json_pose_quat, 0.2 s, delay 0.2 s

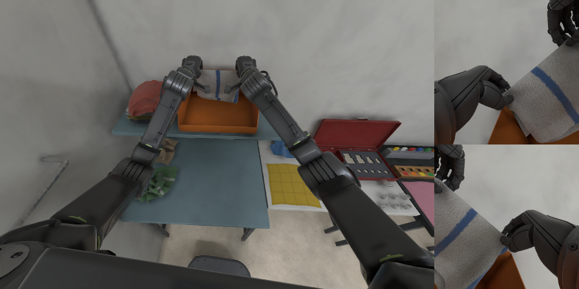R 748 1 1308, 72 15 -68, 67 14 73, 0, tips 14 39 101, 18 52 105, 4 52 104, -11 47 102, -24 50 91. L 736 153 1306, 73 -3 -68, -68 3 -73, 6, tips 12 -33 103, 17 -51 105, 3 -52 105, -11 -46 102, -23 -48 92. Base. Head 7 50. Camera 132 10 1605, 63 8 -77, 12 -99 0
{"right": {"position": [0.748, 0.001, 1.308], "rotation": [0.253, 0.579, 0.711, 0.309], "gripper": 0.000, "thumb": [0.014, 0.039, 0.101], "index": [0.018, 0.052, 0.105], "middle": [0.004, 0.052, 0.104], "ring": [-0.011, 0.047, 0.102], "little": [-0.024, 0.050, 0.091]}, "left": {"position": [0.736, 0.153, 1.306], "rotation": [0.277, -0.635, 0.662, -0.286], "gripper": 0.006, "thumb": [0.012, -0.033, 0.103], "index": [0.017, -0.051, 0.105], "middle": [0.003, -0.052, 0.105], "ring": [-0.011, -0.046, 0.102], "little": [-0.023, -0.048, 0.092]}, "base": [0.000, 0.000, 0.000], "head": [0.122, 0.880]}

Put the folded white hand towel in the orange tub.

{"right": {"position": [0.772, 0.002, 1.298], "rotation": [0.248, 0.581, 0.713, 0.303], "thumb": [0.015, 0.046, 0.098], "index": [0.017, 0.043, 0.102], "middle": [0.004, 0.050, 0.103], "little": [-0.023, 0.051, 0.091]}, "left": {"position": [0.760, 0.157, 1.297], "rotation": [0.271, -0.638, 0.664, -0.281], "gripper": 0.000, "thumb": [0.014, -0.045, 0.098], "index": [0.017, -0.043, 0.102], "middle": [0.003, -0.047, 0.103], "ring": [-0.011, -0.047, 0.102]}, "head": [0.123, 0.879]}
